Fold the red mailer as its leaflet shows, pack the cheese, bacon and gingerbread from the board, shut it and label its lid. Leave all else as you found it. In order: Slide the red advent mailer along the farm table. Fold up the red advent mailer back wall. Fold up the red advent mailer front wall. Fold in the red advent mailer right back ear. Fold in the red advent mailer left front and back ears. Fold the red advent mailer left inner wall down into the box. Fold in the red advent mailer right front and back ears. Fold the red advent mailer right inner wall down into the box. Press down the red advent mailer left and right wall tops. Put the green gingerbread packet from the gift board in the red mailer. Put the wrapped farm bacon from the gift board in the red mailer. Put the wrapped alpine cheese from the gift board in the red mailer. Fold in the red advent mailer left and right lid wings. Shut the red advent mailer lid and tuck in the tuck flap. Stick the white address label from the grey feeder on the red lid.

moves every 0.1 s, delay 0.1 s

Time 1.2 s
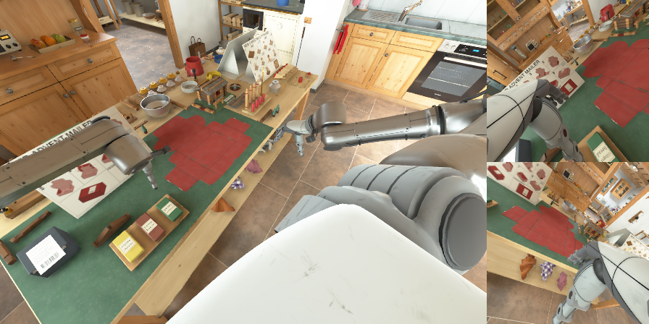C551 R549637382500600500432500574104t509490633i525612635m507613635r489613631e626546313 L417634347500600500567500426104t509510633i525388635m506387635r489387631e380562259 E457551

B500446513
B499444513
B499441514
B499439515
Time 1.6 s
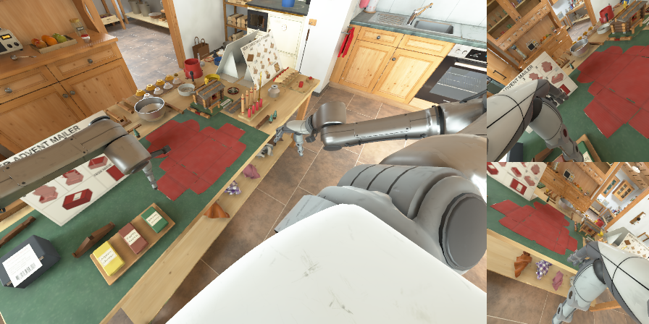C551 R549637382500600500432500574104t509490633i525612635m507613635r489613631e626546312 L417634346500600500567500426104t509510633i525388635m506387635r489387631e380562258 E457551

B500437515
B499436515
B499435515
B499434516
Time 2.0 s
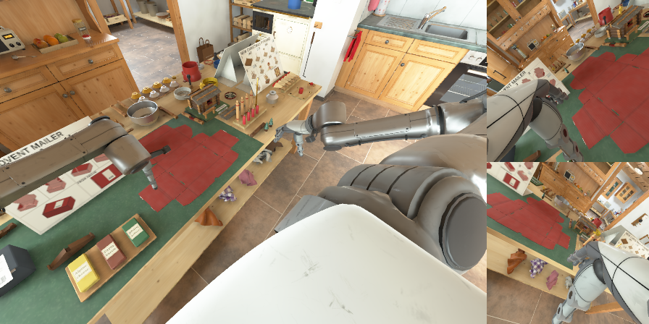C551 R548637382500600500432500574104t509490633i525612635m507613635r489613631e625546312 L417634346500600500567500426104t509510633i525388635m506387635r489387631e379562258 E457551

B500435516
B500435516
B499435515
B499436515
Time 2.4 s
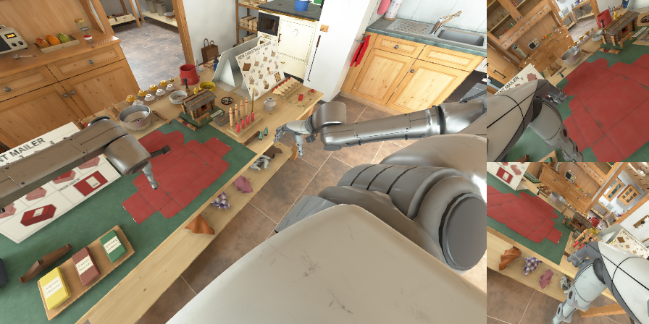C551 R548637382500600500432500574104t509490633i525612635m507613635r489613631e625546312 L417634346500600500567500426104t509510633i525388635m506387635r489387631e379562258 E457551

B499437515
B500440514
B500442514
B500444513
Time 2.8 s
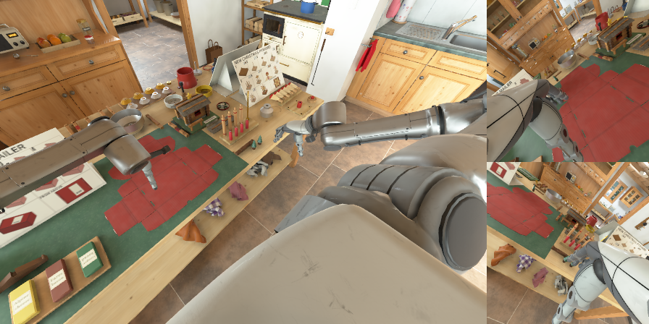C551 R548637382500600500432500574104t509490633i525612635m507613635r489613631e627546315 L417633346500600500567500426104t509510633i525388635m506387635r489387631e381562259 E457551

B499447513
B499451512
B499454511
B499457510
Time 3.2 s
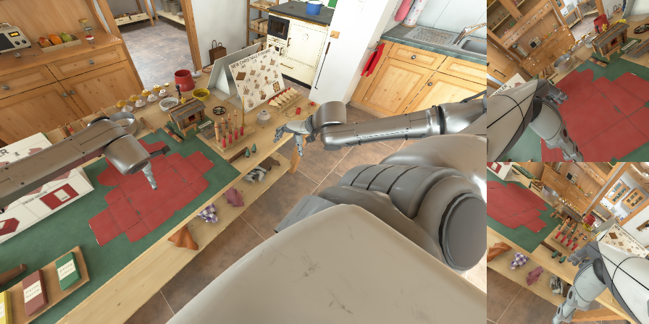C551 R548637382500600500432500574104t509490633i525612635m507613635r489613631e626546312 L417634346500600500567500426104t509510633i525388635m506387635r489387631e379562258 E457551

B500462509
B500467508
B500471507
B499476506
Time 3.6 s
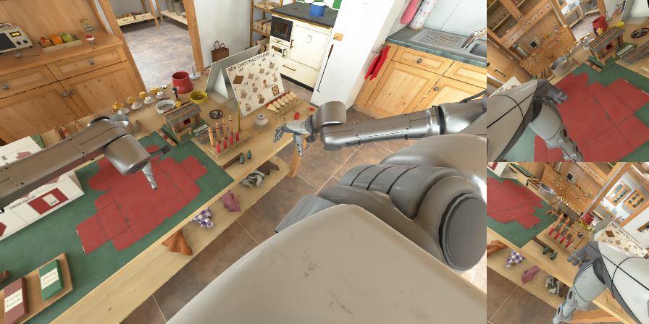C551 R548637382500600500432500574104t509490633i525612635m507613635r489613631e627546314 L416633346500600500567500426104t509510633i525388635m506387635r489387631e381562259 E457551

B499481505
B500486503
B500491502
B500496501
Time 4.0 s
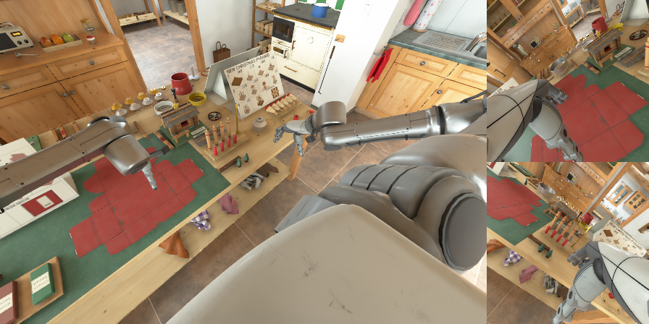C551 R548637382500600500432500574104t509490633i525612635m507613635r489613631e627546314 L417633346500600500567500426104t509510633i525388635m506387635r489387631e380562259 E457551

hold
hold
hold
hold
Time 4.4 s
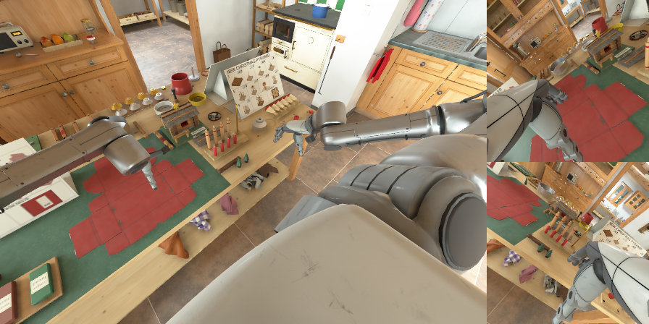C551 R548637382500600500432500574104t509490633i525612635m507613635r489613631e628546315 L417634346500600500567500426104t509510633i525388635m506387635r489387631e381562260 E457551

E501500
E516501
E544504
E579506
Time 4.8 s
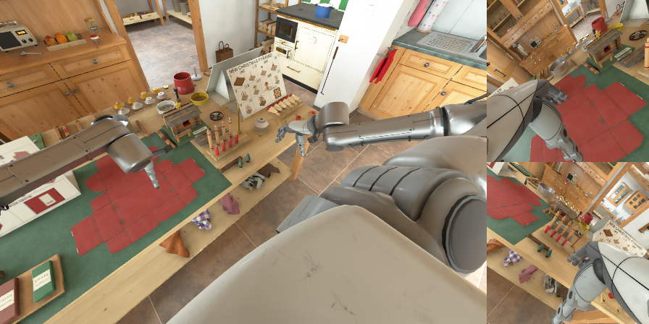C551 R553637380500600500435500576104t509490633i525612635m507613635r489613631e630546311 L420633349500600500565500424104t509510633i525388635m506387635r489387631e382562263 E459551

E608509
E623510
E620510
E599508
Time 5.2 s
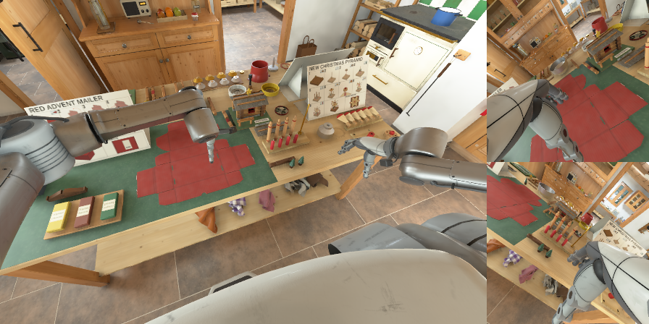C553 R612636345500600500473500596104t509490633i525612635m507613635r489613631e652545249 L478633372500600500527500404104t509510633i525388635m506387635r489387631e408561310 E484553

E564505
hold
hold
hold
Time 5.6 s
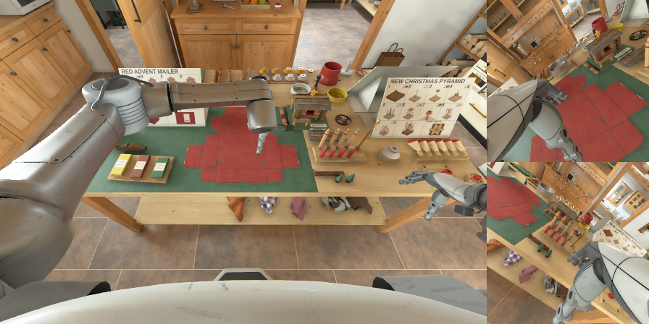C554 R639636310500600500500500600104t509490633i525612635m507613635r489613631e652545207 L519632373500600500500500400104t509510633i525388635m506387635r489387631e434561333 E500554

hold
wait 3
L499499498499499499500
L501501495498498497500
L504502490495496493500e499504499
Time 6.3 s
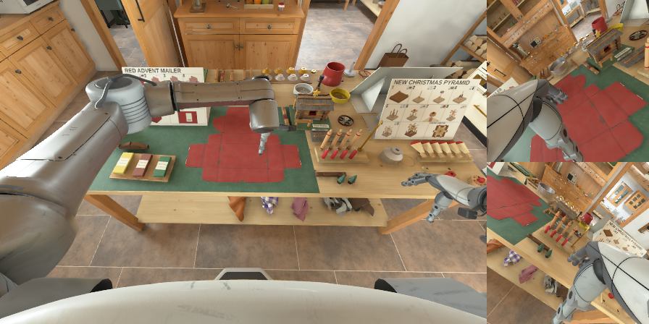C554 R640636309500600500501500600104t509490633i525612635m507613635r489613631e652545206 L520632372500600499499499400104t509510633i525388635m506387635r489387631e434561334 E500554

L508503485492493489500e498503499
L511503480489490485500e496503499
L515503475485487481500e494507498
L518500472481484478500e492509497
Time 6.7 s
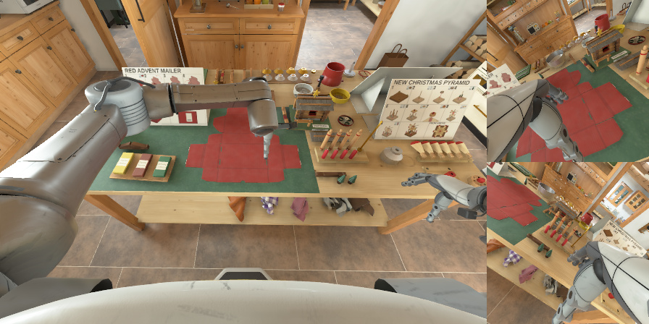C554 R640636309500600500501500600104t509490633i525612635m507613635r489613631e652545206 L524634367515598489508488401104t509510633i525388635m506387635r489387631e433562333 E500554

L521496469478480475500e491511496
L523491468474475473500e490511496
L523485469469471472500e488512495
L523478472464467471500e487513494
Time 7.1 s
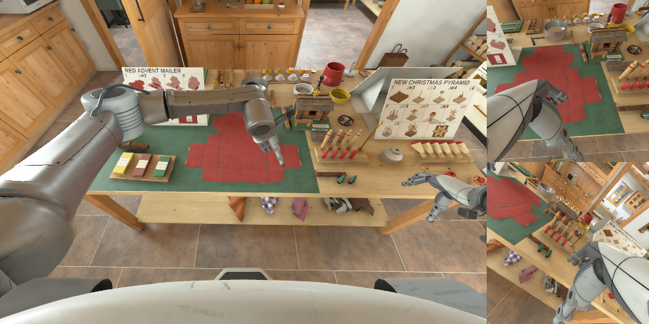C554 R640636309500600500501500600104t509490633i525612635m507613635r489613631e652545206 L534632353552580471525453415104t509510633i525388635m506387635r489387631e429566332 E500554

L523471476459464471500e486514493
L520466483455461472500e485516492
L515460492450458473500e483517491
L509458501444456474500e481518489
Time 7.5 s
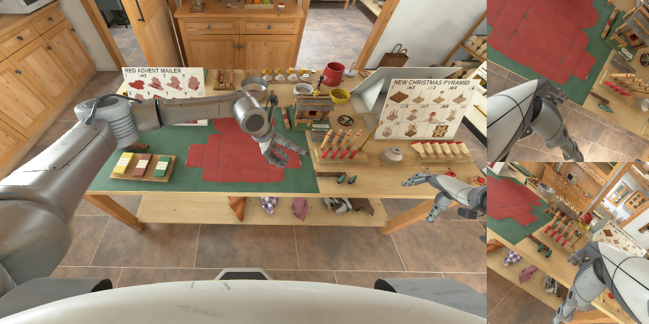C554 R640636309500600500501500600104t509490633i525612635m507613635r489613631e652545206 L545619344591534477528408472104t509510633i525388635m506387635r489387631e423571329 E500554

L503458512439455475500e482518488
L497461522435455476500e482517488
L492463531431456475500e483519487
L489464539432456473500e486516489
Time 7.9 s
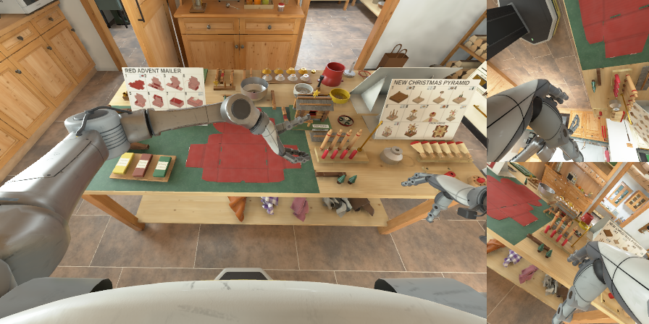C554 R640636309500600500501500600104t509490633i525612635m507613635r489613631e652545206 L548601351596503529484421559104t509510633i525388635m506387635r489387631e416576326 E500554

L489468545438457473500e491509493
L487476548446459475500e496504497
L482485550453460478500e497501498
L468494552456459481500
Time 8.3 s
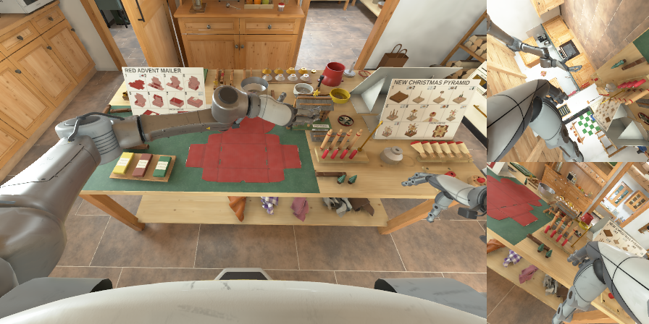C554 R640635309500600500501500600104t509490633i525612635m507613635r489613631e652545206 L544590368570519569431495572104t509510633i525388635m506387635r489387631e411578324 E500554

L451502552456457483500
L435509549457456484500e481494495
L424515541459456486500e478496492
L419520530461457488500
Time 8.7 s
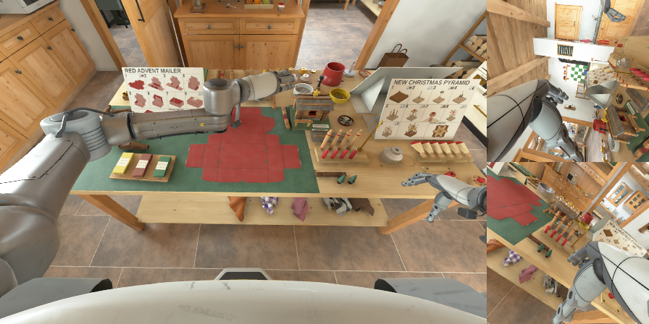C554 R640636309500600500501500600104t509490633i525612635m507613635r489613631e652545206 L524592393530561574412548496104t509510633i525388635m506387635r489387631e405574323 E500554

L419520516464460491500
L422519504466464494500
L426516494469467496500
L432514486472470498500
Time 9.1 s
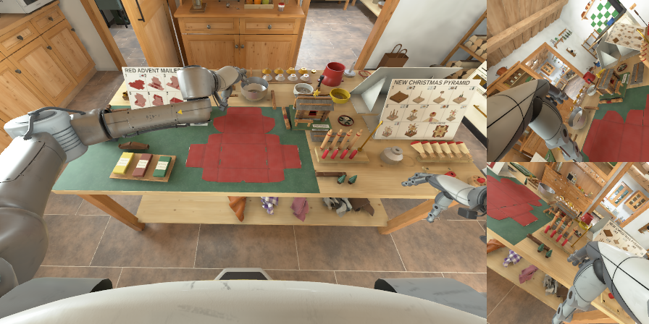C554 R640636309500600500501500600104t509490633i525612635m507613635r489613631e652545206 L490602401507591541441537428104t509510633i525388635m506387635r489387631e394570319 E500554

L439511479474474499500
L448508475477478500500
L456505474479481501500
L463503475482484502500e489490494
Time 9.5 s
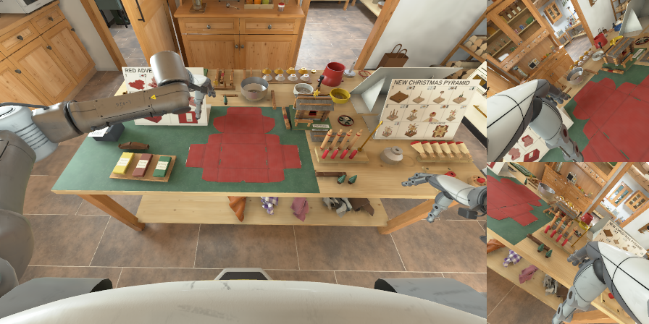C554 R640636309500600500501500600104t509490633i525612635m507613635r489613631e652545206 L465608393501600506475506403104t509510633i525388635m506387635r489387631e384564314 E500554

L470501477485488502500e491494494
L477501480488491502500
L483500485491493502500
L490499490495496501500
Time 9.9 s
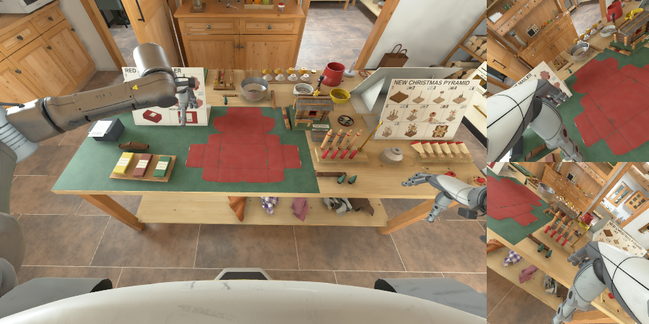C554 R640636309500600500501500600104t509490633i525612635m507613635r489613631e652545206 L452609383500599484494484401104t509510633i525388635m506387635r489387631e379561310 E500554

L495498495
L498499498499500501500
hold
hold
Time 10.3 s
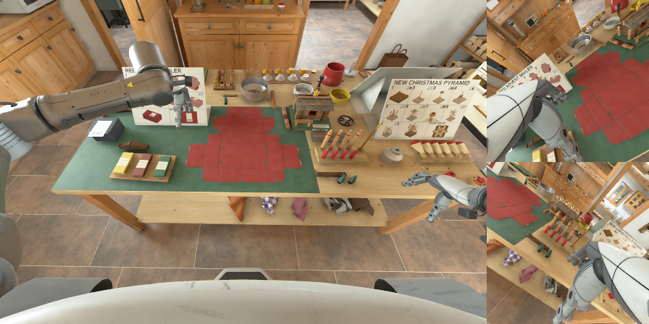C554 R640636309500600500501500600104t509490633i525612635m507613635r489613631e652545206 L450609380500598480498480402104t509510633i525388635m506387635r489387631e378560310 E500554

hold
hold
L498499498
L498498497
hold
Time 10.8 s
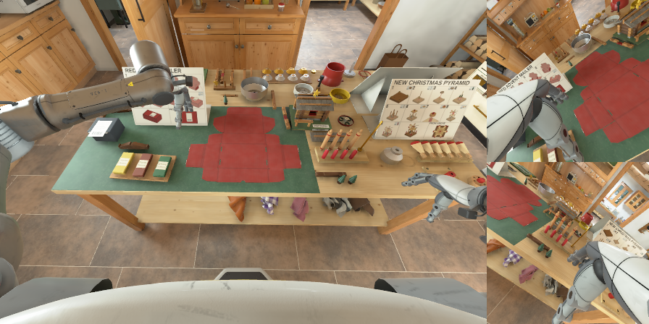C554 R640636309500600500501500600104t509490633i525612635m507613635r489613631e652545206 L450609380499598479498479402104t509510633i525388635m506387635r489387631e378560310 E500554

hold
hold
R499501499 L499502499
R499507499e500509502 L499508499e501509501
R499515499e500517502 L499516499e501518501
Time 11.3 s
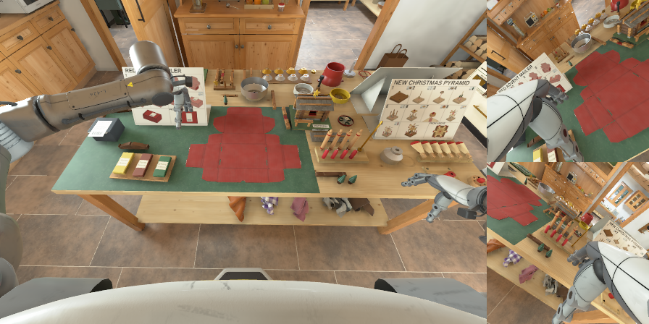C554 R640636309500600500501500600104t509490633i525612635m507613635r489613631e652545206 L450609380499598479498479402104t509510633i525388635m506387635r489387631e378560310 E500554

R499523499e500524502 L499523499e501524501
R499527499e500528502 L499527499e501526500
R499524499e500526501 L499525499e501524500
R499519499e500521501 L499520499e501521500
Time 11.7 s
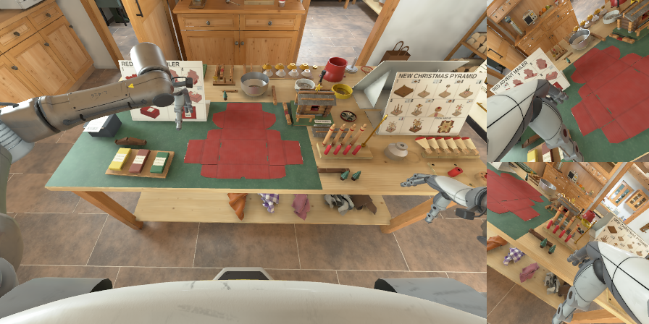C554 R640638309500600500501500600104t509490633i525612635m507613635r489613631e652545206 L450611380499598479498479402104t509510633i525388635m506387635r489387631e378559310 E500554

R499516499e500518502 L499516499e501518501
R499517499e500519502 L498518499e501519501
R499517499e501518502 L499518499e501520501
R499518499e500519502 L499519499e501521501
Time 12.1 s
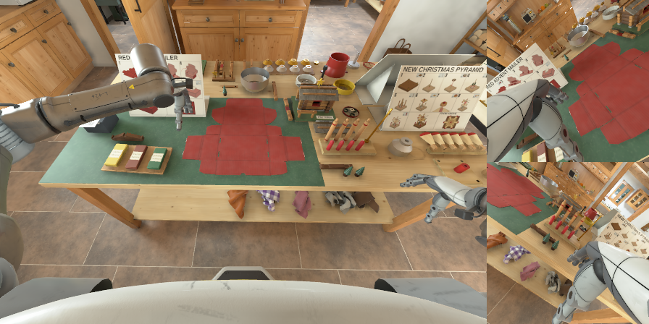C554 R640638309500600500501500600104t509490633i525612635m507613635r489613631e652547206 L449611380499598479498479402104t509510633i525388635m506387635r489387631e378561310 E500554

R499518499e500519502 L499518499e501520501
R499514499e500515501 L499514499e500517501
L499506499e500510501
hold
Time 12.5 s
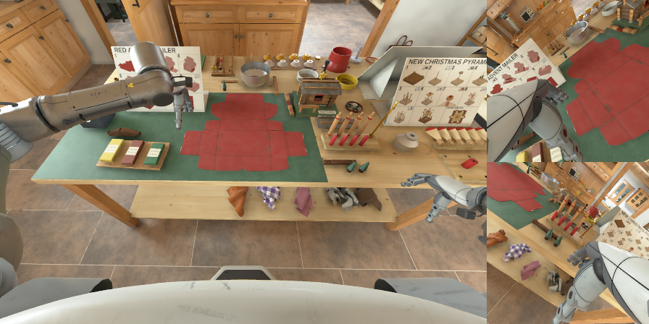C554 R640636309500600500501500600104t509490633i525612635m507613635r489613631e652545206 L450609380499598479498479402104t509510633i525388635m506387635r489387631e378559310 E500554

hold
hold
hold
R483498511499500500500t500501500i500499500m500499500r500499500 L498507506t500499500i500501500m500501500r500501500
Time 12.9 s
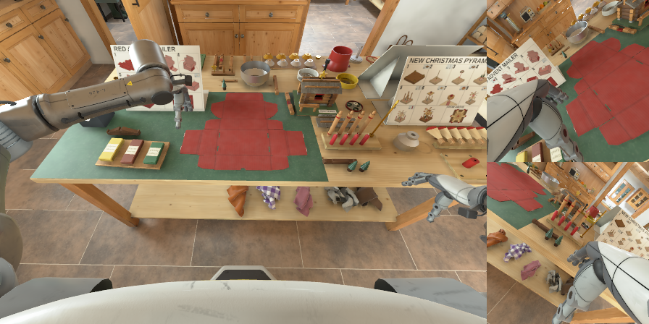C554 R640635309500600500501500600104t509490633i525612635m507613635r489613631e652544206 L449609380499598479498479402104t509510633i525388635m506387635r489387631e378560310 E500554

R465496523t501504501i500495501m500495500r500495500 L497514513t501495501i500505501m500505500r500505500
R457494530498500499500t501508501i500492501m500492500r500492500 L497518516t501492500i500508500m500508500r500508500
R456494530498500500500t502510500i500491500m500490500r500490500 L497517516t502490500i500510500m500510500r500510500
R457494529498500500500t502511500i500490500m500489500r500489500 L497516516t502490500i500510500m500511500r500511500
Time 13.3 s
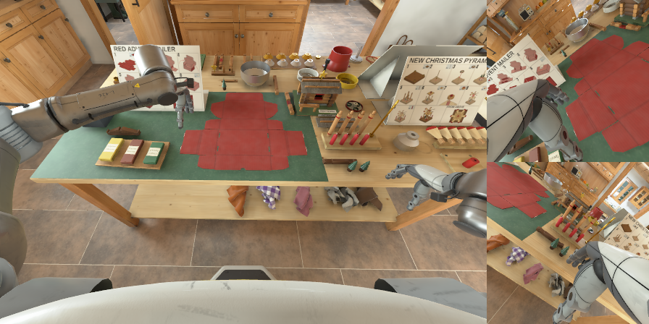C554 R627634319500600497501503600093t510496634i525605636m506606635r489607631e654550214 L449614385499598479498479402093t510503634i525395636m506393635r489393631e381562311 E500554

R457494528t502509500i500491499m500489500r500489500 L497516515t502490500i500510500m500511500r500511500
R457493528499500500500t502509500i500490500m500489500r500489500 L497516515t502490500i500510500m500511500r500511500
R457494529498500501500t502510500i500490500m500489500r500489500 L497516515t502489500i500511500m500511500r500511500
R457494529t502511500i500489500m500489500r500489500 L497516516t502489500i500511500m500511500r500511500
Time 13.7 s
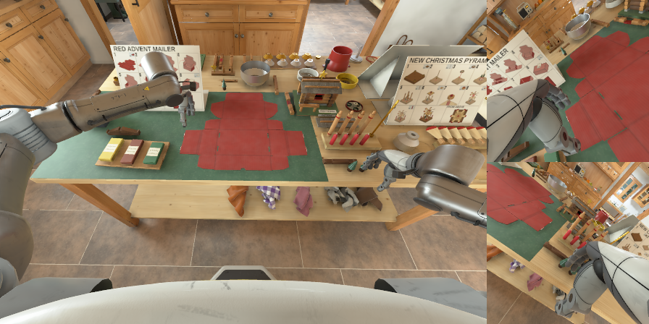C554 R609632331500600494502506600068t512508634i525593635m506593635r489593631e654563231 L448621392499598479497479402067t512491634i525408635m506407635r489407631e384566313 E500554

R457494529499500500500t502510500i500489500m500489500r500489500 L497516516t502489500i500511500m500511500r500511500
R456494529499500500500t502510500i500489500m500489500r500489500 L497516516t502490501i500511500m500511500r500511500
R457494529498500500500t501509500i500495500m500495500r500495500 L497516515t501492501i500505500m500505500r500505500
R457495529498500500500t500502500i500495500m500496500r500496500 L496516515t500498500i500504500m500504500r500504500
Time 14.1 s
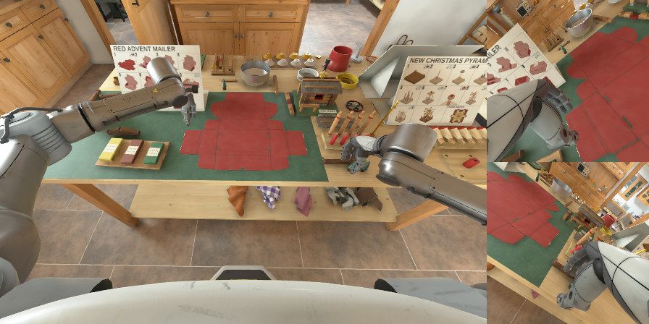C554 R592631344500600492502508600042t514521634i525579636m506579635r489579631e649578250 L447629399499598479498479402041t514478634i525422636m506421635r489421631e389569315 E500554

R458495530498500500500t500502500 L497516516i500501500m500501500
R462498532 L497515516t500497499i500504500m500503500
R467500534499500500500t501509499i500495499m500497499 L498515515t500499500i500501500m500501500
R473503537498500500500t500502500i500500499m500499500 L497515515t500498500i500502500
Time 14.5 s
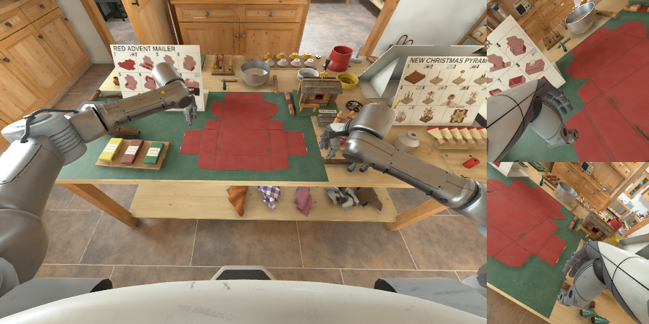C554 R576630357500599488502512599036t514524634i525576636m506577635r489577631e638588271 L446636406499598479498479402035t514475634i525425636m506424635r489423631e395572318 E500554

R477505539i500501500 L498516515i500499500
R482508542499500500500 L498516514
R487511545499500500500m500501500 L498516512
R490513547499501500500 L498515508e516504506
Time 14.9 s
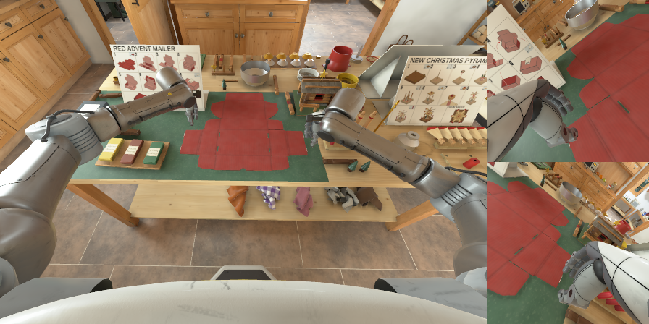C554 R567632372500599485502515599034t515526634i525576635m506576635r489577631e625591287 L446642412499598479498479402034t514475634i525425636m506424635r489423631e402575320 E500554

R491514547499501501500 L499515504
R492513548499500501500 L499513501
R492514547499500500500 L500514499
R493515544 L500514498
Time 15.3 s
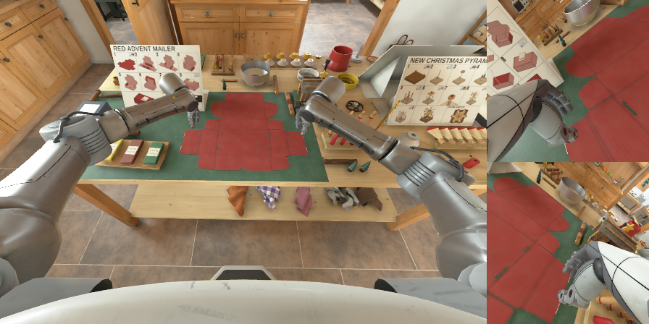C554 R563639395499598481502519598034t514525634i525576635m506576635r489577631e612591301 L445649415499598479498479402034t514475634i525424636m506424635r489423631e406577321 E500554

R494517540500500500500 L499514498
R496520531 L500511498
R497522522501500500500 L500509498
R499526510 L500507498
